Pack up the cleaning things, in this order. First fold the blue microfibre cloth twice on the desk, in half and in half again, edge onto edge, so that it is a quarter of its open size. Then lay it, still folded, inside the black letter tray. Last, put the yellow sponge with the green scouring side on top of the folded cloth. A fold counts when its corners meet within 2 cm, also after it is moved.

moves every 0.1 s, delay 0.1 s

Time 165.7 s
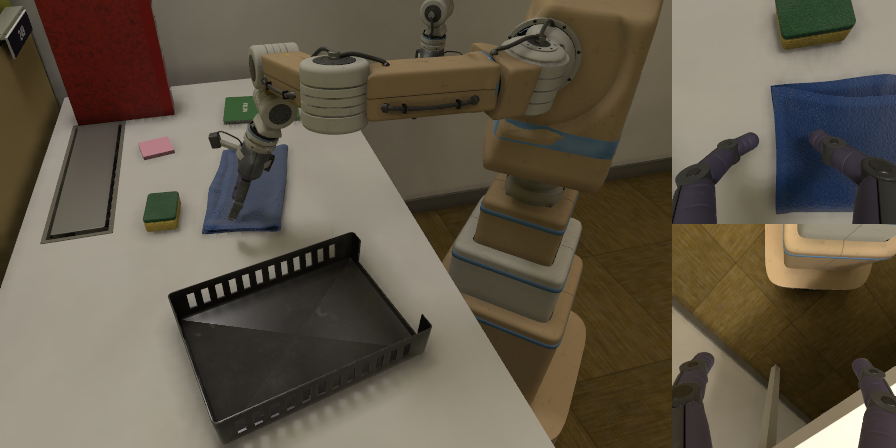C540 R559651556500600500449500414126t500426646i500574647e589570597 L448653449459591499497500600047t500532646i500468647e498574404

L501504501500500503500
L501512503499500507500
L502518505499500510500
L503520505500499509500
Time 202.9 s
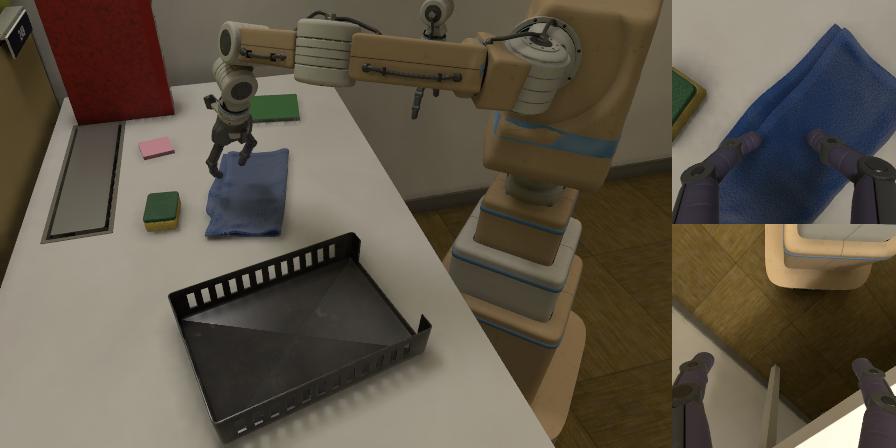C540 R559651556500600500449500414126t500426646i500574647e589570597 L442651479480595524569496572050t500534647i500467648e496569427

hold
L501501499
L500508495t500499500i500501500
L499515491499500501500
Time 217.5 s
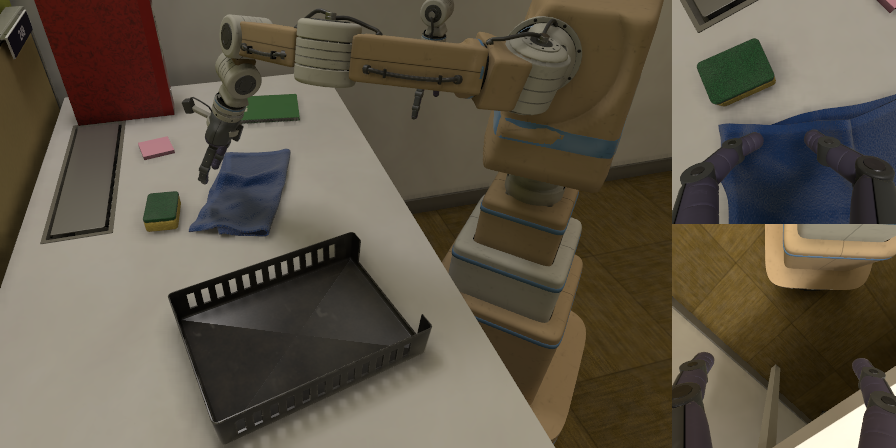C540 R559651556500600500449500414126t500426646i500574647e589570597 L434647472462592508523501597037t500527646i500473646e496568428

L511497549501503508500t500499500i500501500
L511499550501503508500t500500501
L510502550501503507500t500501500
L507506549501503508500t500501500
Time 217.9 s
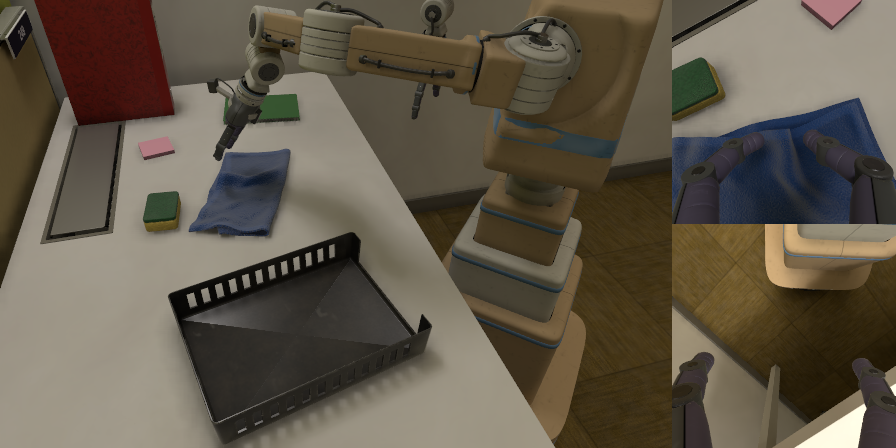C540 R559651556500600500449500414126t500426646i500574647e589570597 L438647493452587510526503596036t500526646i500474646e498570441

L504509545500502508500
L503511537500502506500
L502509527501502505500t500499500
L501505513
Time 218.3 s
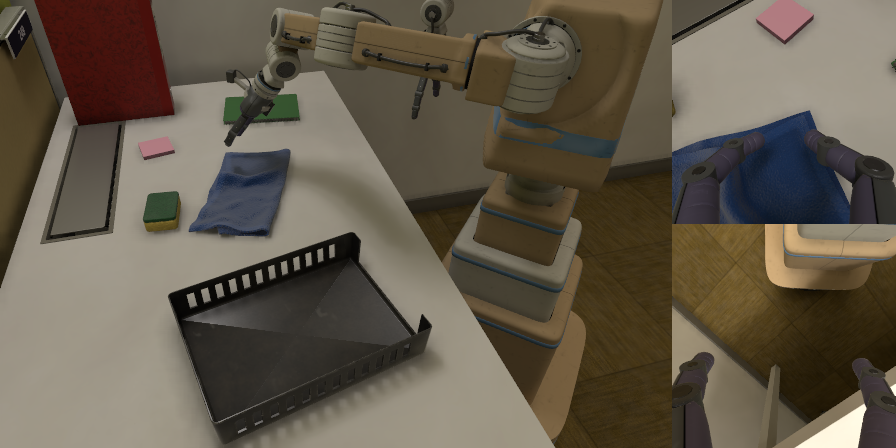C540 R559652557500600500449500414126t500426646i500574647e589570597 L439650512445582512529505596037t500527646i500474646e504575458

hold
hold
L501498498
L501499498
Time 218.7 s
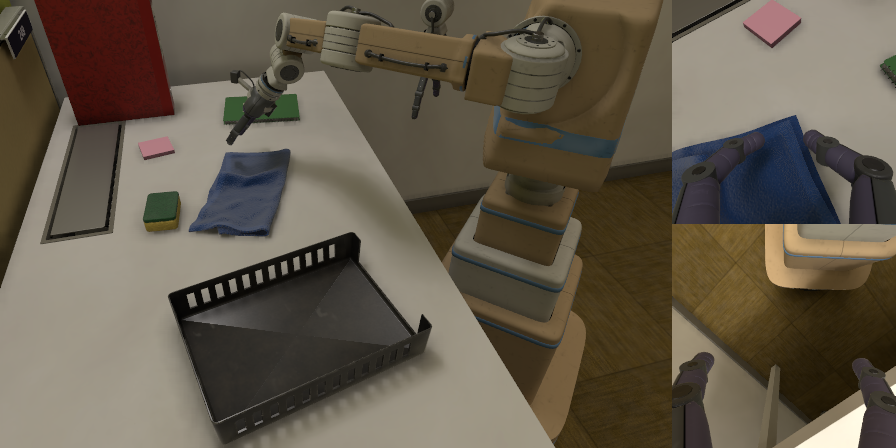C540 R559651556500600500449500414126t500426646i500574647e589570597 L439652515443581514530505595036t500526646i500474646e505577461

L501506499
L502514499
L502519499
L502520498
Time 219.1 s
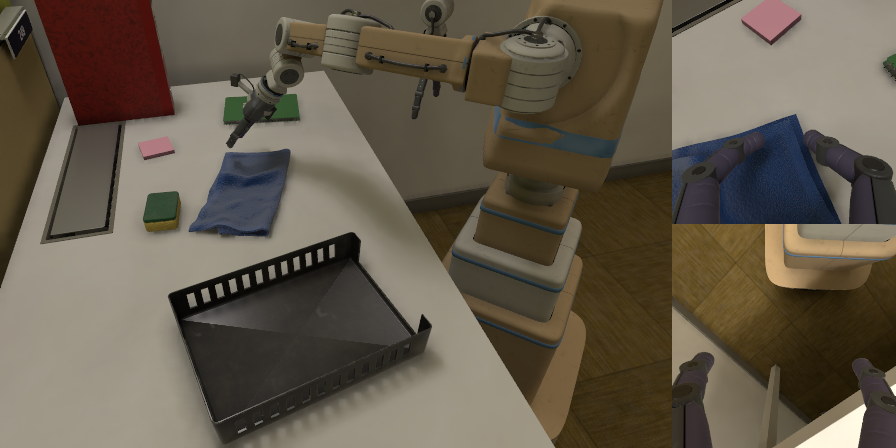C540 R559652557500600500449500414126t500426646i500574647e589570597 L439655516443581514530505595036t500526646i500474646e506579462

L502518498
L501514499
L502508499
hold
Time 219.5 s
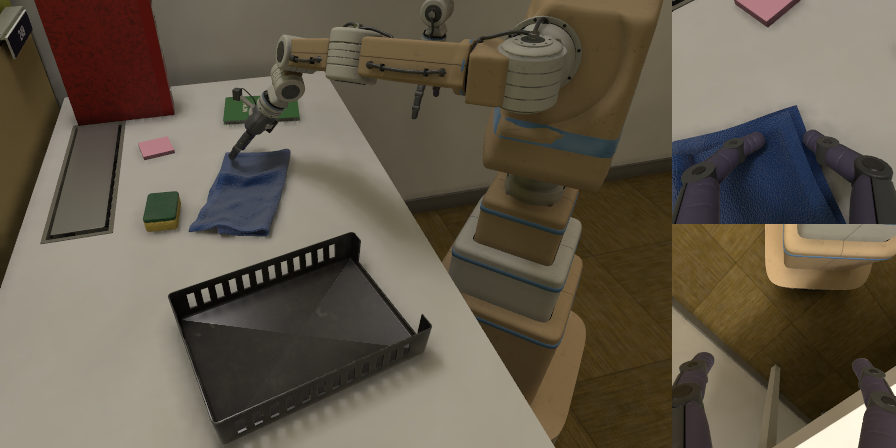C540 R559652557500600500449500414126t500426646i500574647e589570597 L439663516443581514530505595036t500526646i500474646e507585463

L501498497
L501498496
L501498495t500491498i500513497
L501498495t500483495i500523492
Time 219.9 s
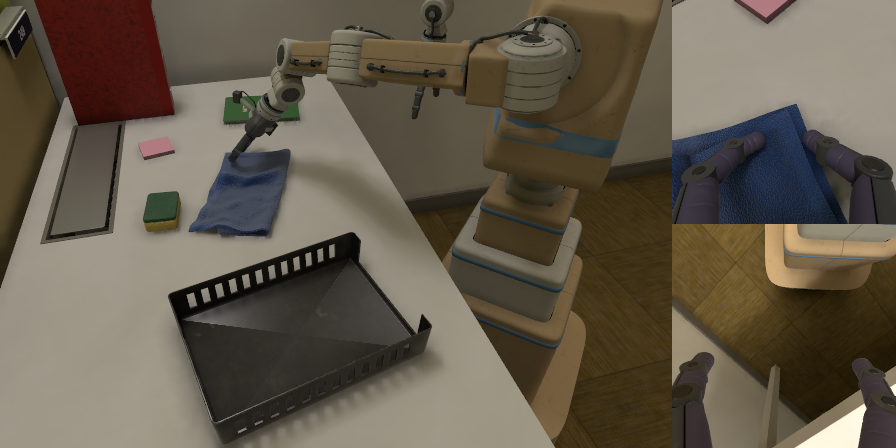C540 R559652557500600500449500414126t500426646i500574647e589570597 L439664515443581514530505595036t500526646i500474646e507585463

L501498496t500496500i500503500
L501498496t500496499i500506499
L501498495t500488496i500515494
L501498495t500480491i500528486
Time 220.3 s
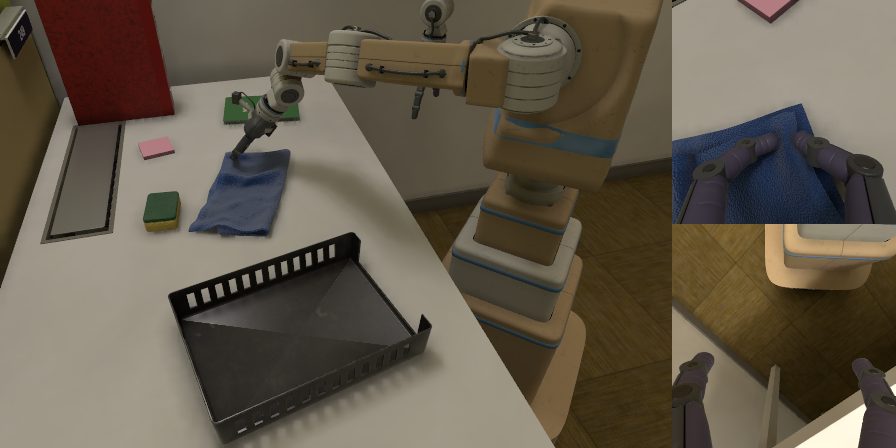C540 R559652557500600500449500414126t500426646i500574647e589570597 L439664514443581514530505595014t500517644i500486644e506585462

Lt500485494i500520490
Lt500492498i500512496
Li500511496
Li500512495
Lt500489495i500516493
Lt500481490i500527485
L502498499t500479489i500529483
L502492502i500529482
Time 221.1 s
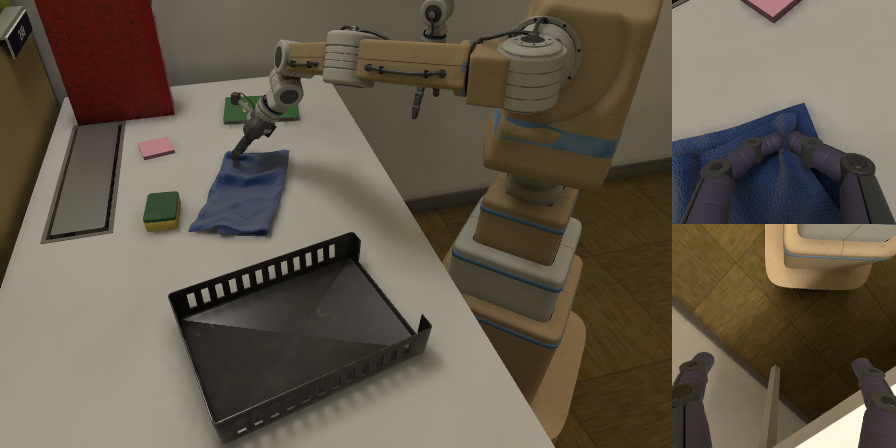C540 R559652557500600500449500414126t500426646i500574647e589570597 L438664513443581514530505595001t500510644i500493643e506585461

L502487506t500478489
L502488510t500478488
L502492512
L503496508i500530481
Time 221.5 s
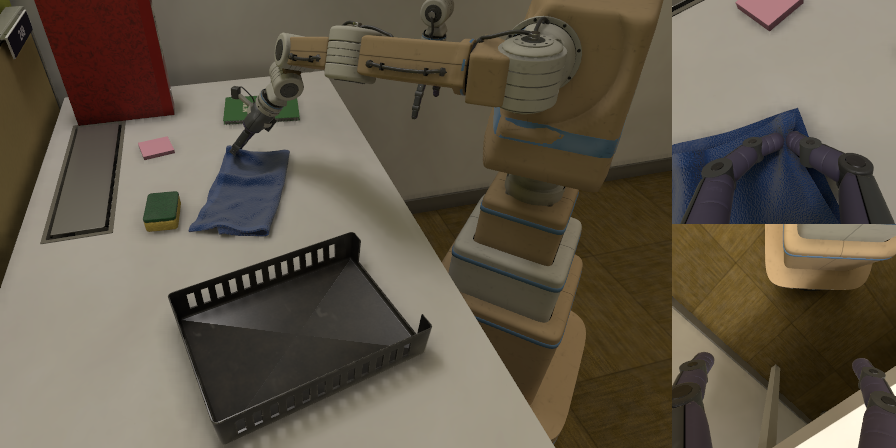C540 R559651556500600500449500414126t500426646i500574647e589570597 L438661516443581514530505595000t500510644i500493644e507584464

hold
hold
hold
hold
hold
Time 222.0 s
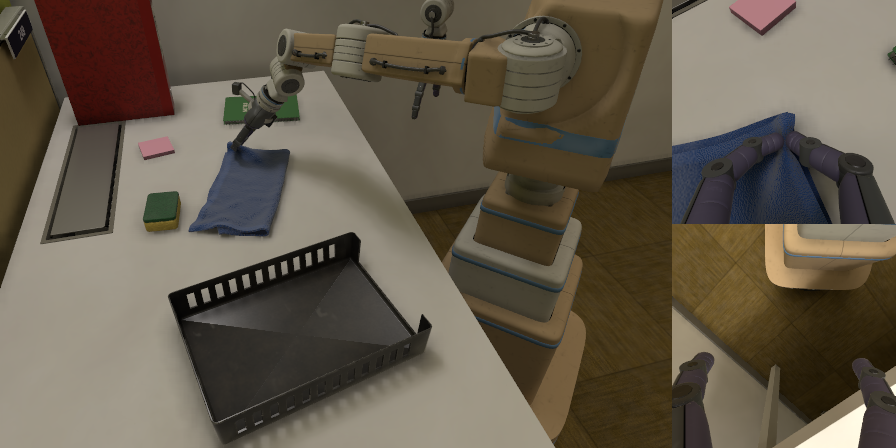C540 R559652557500600500449500414126t500426646i500574647e589570597 L439660518443581514530505595000t500510644i500493644e510584467

L502498497
hold
L502498497
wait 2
L502501497
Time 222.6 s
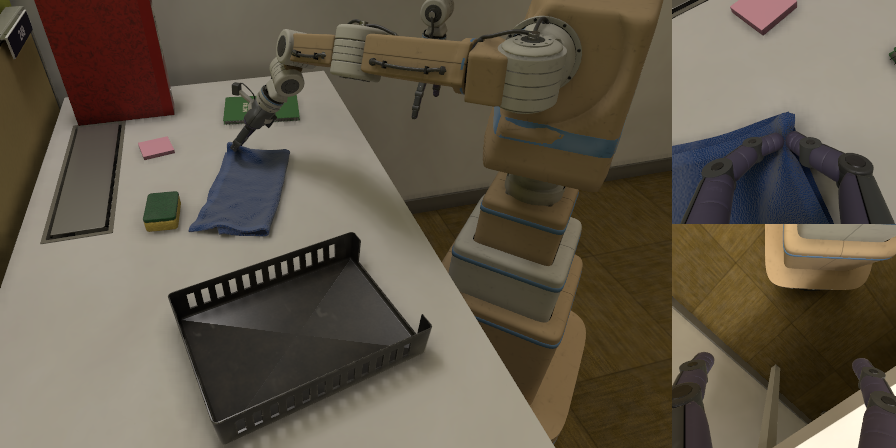C540 R559652557500600500449500414126t500426646i500574647e589570597 L439660518443581514530505595000t500510644i500493644e509584466

L502503497i500529482
L502503497t500487493i500519489
L502500498t500504499i500498499
Lt500516502i500482503
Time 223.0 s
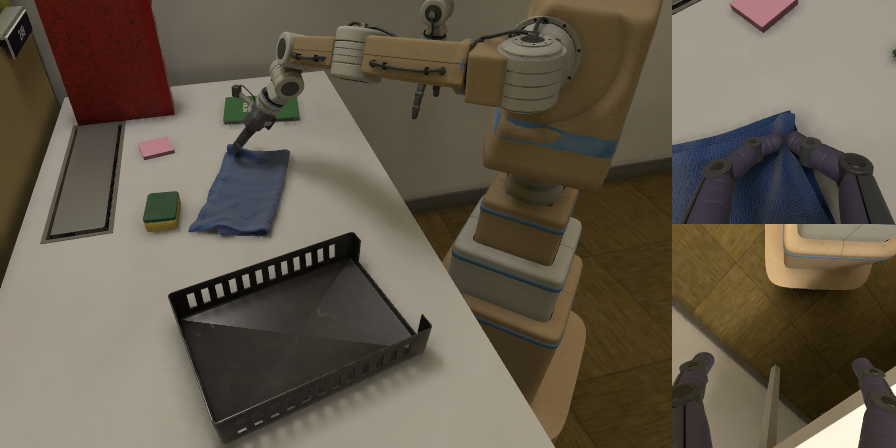C540 R559652557500600500449500414126t500426646i500574647e589570597 L439662518443581514530505595001t500510644i500492644e509585466

Lt500518502i500479503
Lt500515502i500481503
Lt500506501i500492501
Lt500501500
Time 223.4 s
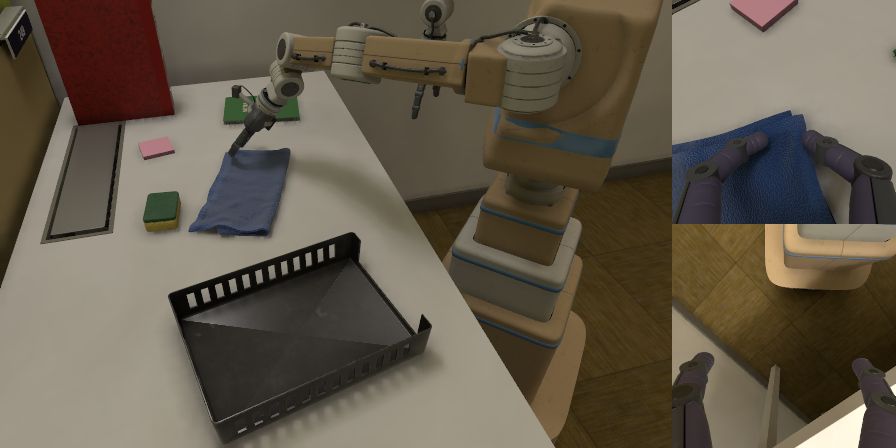C540 R559652557500600500449500414126t500426646i500574647e589570597 L438662518443581514530505595036t500527646i500475646e509585466

L503496498t500499500
L504487496i500501500
L506476492
L508466481499498499500
